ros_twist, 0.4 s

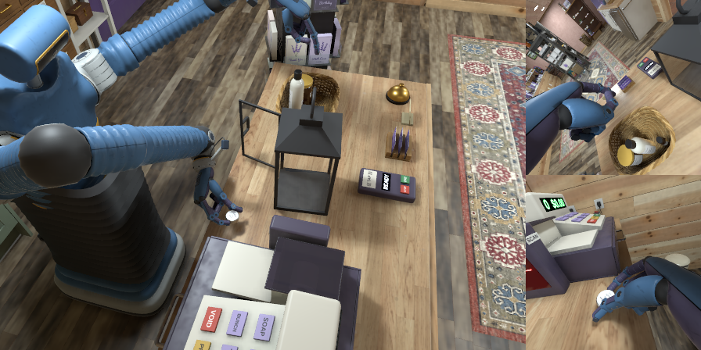R 678 -153 46, 77 -26 -59, -34 -94 -3, 24, tips 16 13 145, 15 68 142, 6 37 70, -9 34 60. L 746 285 331, 0 0 -100, -100 0 0, 0, tips 34 -90 107, 30 -118 142, 6 -31 68, -9 -28 61. Camera 924 -746 970, -16 63 -76, 97 25 0

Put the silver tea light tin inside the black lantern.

right_twist: {linear: {x: 0.042, y: 0.130, z: -0.002}, angular: {x: 0.01, y: 0.00, z: 0.68}}
right_gripper: {position: 0.009}
right_thumb: {thumb_x: 0.000, thumb_y: 0.000, thumb_z: 0.000}
right_index: {index_x: 0.000, index_y: 0.000, index_z: 0.000}
right_middle: {middle_x: 0.000, middle_y: 0.000, middle_z: 0.000}
right_ring: {ring_x: 0.000, ring_y: 0.000, ring_z: 0.000}
left_twist: {linear: {x: -0.001, y: 0.000, z: 0.001}, angular: {x: 0.00, y: 0.00, z: 0.00}}
left_gripper: {position: 0.000}
left_thumb: {thumb_x: 0.000, thumb_y: 0.000, thumb_z: 0.000}
left_index: {index_x: 0.000, index_y: 0.000, index_z: 0.000}
left_middle: {middle_x: 0.000, middle_y: 0.000, middle_z: 0.000}
left_ring: {ring_x: 0.000, ring_y: 0.000, ring_z: 0.000}
